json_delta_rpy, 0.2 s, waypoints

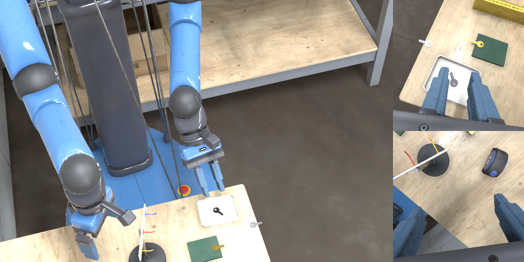R 594 -161 222, 0 0 -100, 78 -62 0, 94. L 500 121 89, 65 3 -76, 6 -100 0, 28. Camera 1313 -137 1433, -59 17 -79, 34 94 -6

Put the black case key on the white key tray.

{"right": {"position": {"x": -0.1, "y": 0.0, "z": 0.2}}, "left": {"position": {"x": -11.9, "y": -0.1, "z": 27.7}, "rotation": {"roll": 0.1, "pitch": 0.0, "yaw": 0.0}}}
